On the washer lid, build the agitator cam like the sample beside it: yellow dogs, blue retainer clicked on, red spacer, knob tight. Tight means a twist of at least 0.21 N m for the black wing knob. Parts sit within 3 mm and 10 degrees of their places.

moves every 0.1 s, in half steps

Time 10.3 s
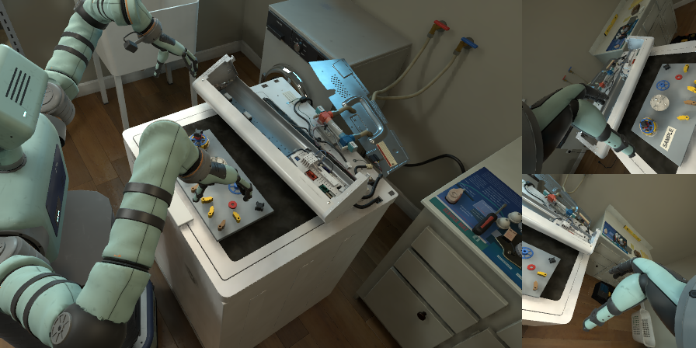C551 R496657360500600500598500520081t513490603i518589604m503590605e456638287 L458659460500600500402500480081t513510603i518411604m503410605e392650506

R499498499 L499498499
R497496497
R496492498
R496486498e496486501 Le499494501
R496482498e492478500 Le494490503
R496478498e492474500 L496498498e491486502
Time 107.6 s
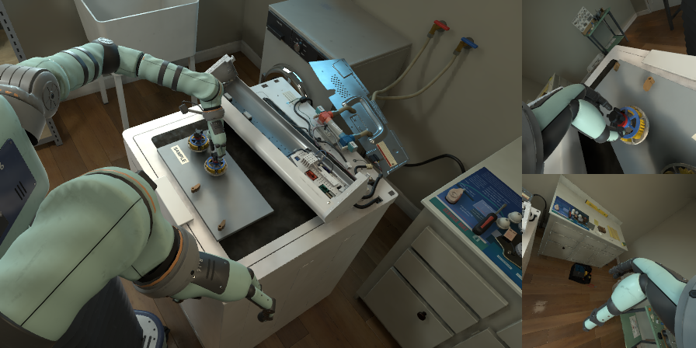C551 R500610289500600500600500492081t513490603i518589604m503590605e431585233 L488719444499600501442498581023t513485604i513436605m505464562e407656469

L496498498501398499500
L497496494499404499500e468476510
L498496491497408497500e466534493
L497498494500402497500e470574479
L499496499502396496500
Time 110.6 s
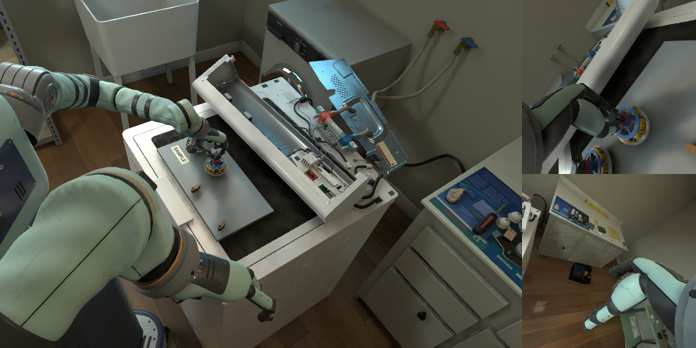C551 R500610289500600500600500492081t513490603i518589604m503590605e431585234 L488719443498600501405499468007t513475604i513447605m505464556e396677459

L496498498497604500500t501490497m500500498
L496498498497604500500e511430536
L499498501497602500500
L499498501497602500500m500499498
L497498500497602500500e552514488
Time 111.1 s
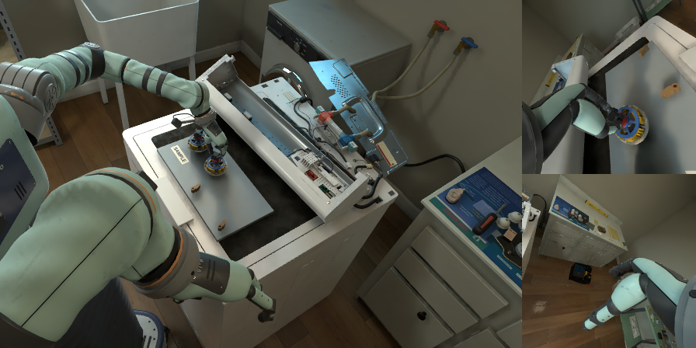C551 R500610289500600500600500492081t513490603i518589604m503590605e431585234 L487720443498600501420498561007t514474604i513447605m505463554e400662468

L497498500497604500500
L499498499497606500500
L499498499499604501500
L496498498500604500500
L496498498500604500500
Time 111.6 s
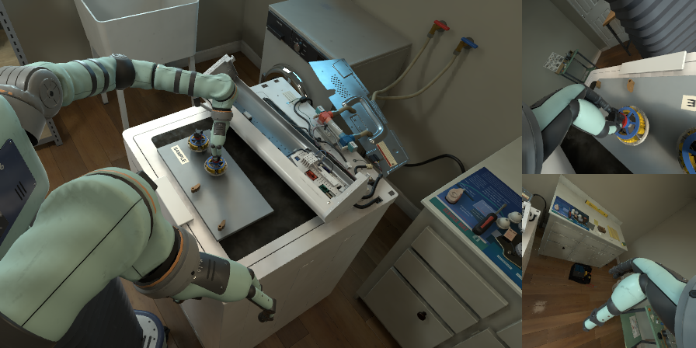C551 R500610289500600500600500492081t513490603i518589604m503590605e431585234 L487720443500600500506500600007t514475604i513447605m505463553e420664462

L499498499501604501500
L499498499501604501500
L497496500501604501500
L497496500503596500500e549484474
L499498499501584499500e538476485
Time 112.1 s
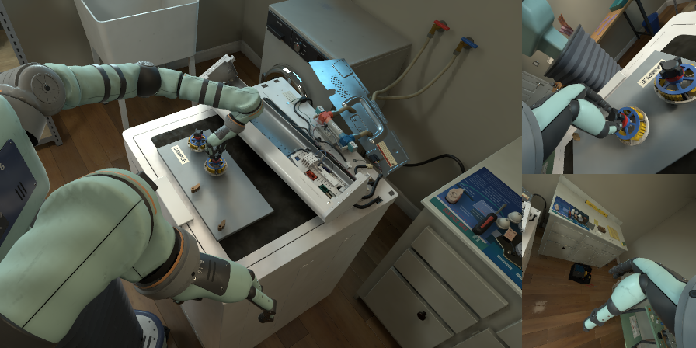C551 R500610289500600500600500492081t513490603i518589604m503590605e431585233 L487720443501600500585499552007t514475604i513447605m505463553e438661454

L499498499500558500500t500494499i501508498m500499500
L497496500501530501500t500492498i501509498e516484497
L497496500501512501500t499496499i500505499
L499498501500504500500m500500501
hold
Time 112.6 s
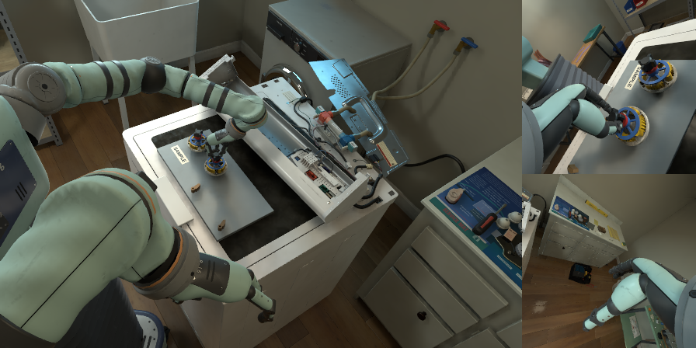C551 R500610289500600500600500492081t513490603i518589604m503590605e431585234 L487720443500600500597500525009t514475604i513447605m505462553e442658453

Lt500496499m500501502
Lt500494499i501507498
L499498499t500496499i501506498
Li501505499e497514494
Lt500497499i501504499
Lt500499500i500501500
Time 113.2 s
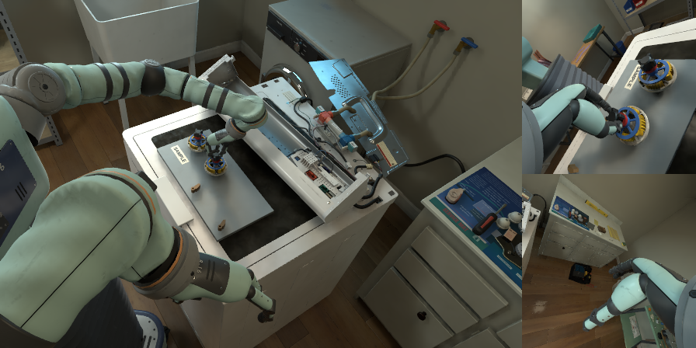C551 R500610289500600500600500492081t513490603i518589604m503590605e431585234 L488720443500600500597500525008t514475604i513446605m505463555e441659453

L497496500t500501500i500499500e499508496
Lt500502500i500499500
Lt500502500i500498500
Lt500503500i500498500
Lt500507500i500492500m500500502
